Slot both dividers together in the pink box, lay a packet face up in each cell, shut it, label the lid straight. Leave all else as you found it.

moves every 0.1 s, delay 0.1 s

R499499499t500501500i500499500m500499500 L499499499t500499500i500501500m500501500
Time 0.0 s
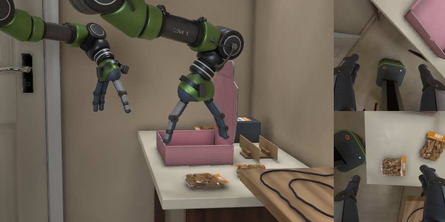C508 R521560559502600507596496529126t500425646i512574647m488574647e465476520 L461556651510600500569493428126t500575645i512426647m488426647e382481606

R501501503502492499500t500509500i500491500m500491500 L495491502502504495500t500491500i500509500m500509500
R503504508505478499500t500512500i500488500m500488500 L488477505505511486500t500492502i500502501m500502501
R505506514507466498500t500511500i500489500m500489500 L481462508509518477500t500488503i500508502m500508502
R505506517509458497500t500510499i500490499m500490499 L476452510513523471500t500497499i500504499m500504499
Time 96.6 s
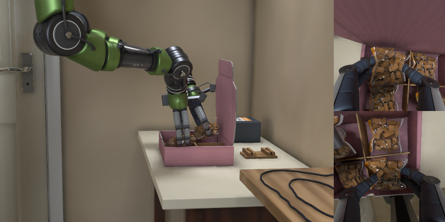C508 R515575620512599501507500400046t500468646i512531647m488531647e438499557 L536574650542591503507500400045t500531646i512470647m488468647e430493659

R499524500 L498524500
R499522500i500499500 L499522500m500501500
R499515499t500500499i500500499m500500499 L498516500t500500499i500501500m500499500
R499508499t500499500i500501500m500502500 Lt500502500i500498500
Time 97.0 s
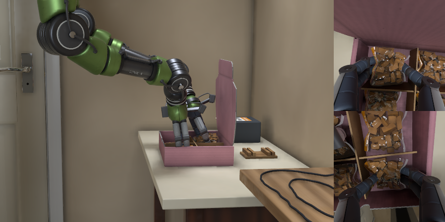C508 R515583621512599501507500400046t500468646i512531647m488531647e440499558 L536582650542591503507500400045t500531646i512470647m488468647e434491660

Rt500498500i500502500m500503500 Lt500503500i500497500m500499500
Rt500498500 Li500497500m500499500
Rt500498500i500501500 Lt500502500i500498500
R499499500t500496500i500503500m500503500 L499498500t500504499i500497500m500497500
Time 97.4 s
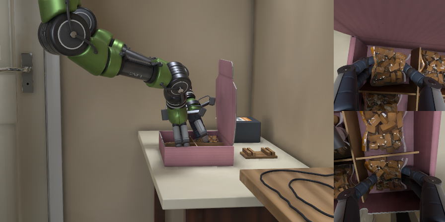C508 R515584620512599501507500400050t500466646i512533647m488533647e441499558 L536583650542590503507500400050t500534646i512467647m488467647e435490660

R499496500t500496500 L499496500m500496500
R499493500t500496500i500504500m500504500 L500493500t500505499i500496500m500495500
R499491500 L499492500t500502500m500494500
R499491500t500497500i500504500m500504500 L499490500t500503501i500496500m500493500
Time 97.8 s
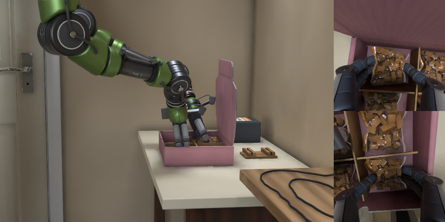C508 R515583620513599501507500400058t500462646i512536647m488536647e440499558 L536582650542591503507500400059t500539645i512463647m488464647e435490660

R499490500t500497500m500505500 L499490500i500497500m500493500
R499489500t500497500i500504500m500506500 L500488500t500503500i500496500m500492499
R499489500t500496500i500505500m500507500 L499488500t500503500i500496500m500492499
R499488500m500508500 L499488500t500504500i500495500m500491499
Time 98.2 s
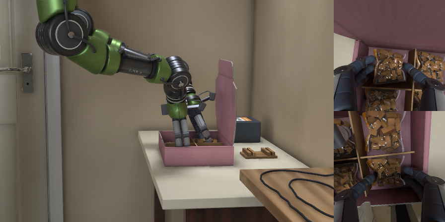C508 R515580620512599501507500400064t500458646i512540647m488539647e440499558 L536579650542591503507500400066t500542646i512460647m488458646e433491660

R499487500t500495500i500506500m500510500 L499487500t500505500i500495500m500490500
R499486499i500504500m500509499 L499486500
R499490500m500502500 L499489500m500498500
R499494500m500498500 Lm500504500
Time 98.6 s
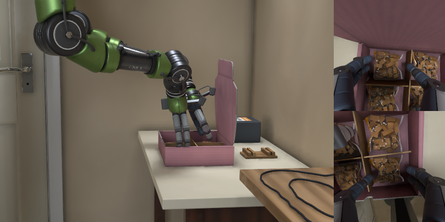C508 R515576620513599501507500400077t500454646i512545647m488549646e439499557 L536575650542590503507500400078t500547646i512455647m488449646e431492660

Lm500505500
hold
hold
Rm500499500
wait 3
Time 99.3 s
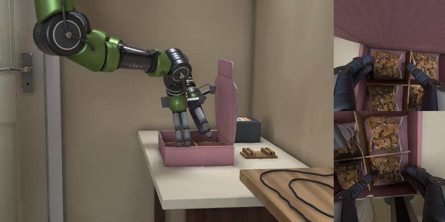C508 R515575621512599501507500400076t500453646i512546647m488546647e438499557 L536574650542591503507500400076t500547646i512454647m488453646e430492660

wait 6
R499489499 L499489500
R501479498t500504500i500496500m500496500 L498478502500501500500t500496500i500504500m500505500
R507470492502497498500t500512500i500488500m500488500 L494468512499506498500t500488500i500512500m500513500
R514467484504493495500t500512500m500488500 L490464524497512497500
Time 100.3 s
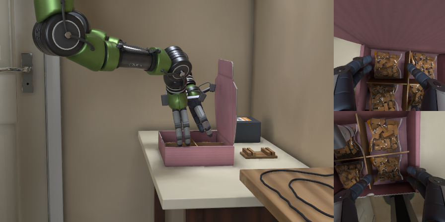C508 R515572620513599501507500400075t500454646i512545647m488546647e438499557 L536571650542591503507500400075t500547646i512455647m488454646e429493659

R523467474507489491500t500512500i500488500m500488500 L488462538495518495500t500488500i500512500m500512500
R531467467509485488500t500501500i500499500m500499500 L490462546494521493500t500498500i500501500m500501500
R535468463511481486500t500504499i500497499m500497499 L496461550494523492500t500496499i500503499m500503500
R538469462512479484500t500501500i500499500m500499500 L504461550493525491500t500495500i500505500m500505500
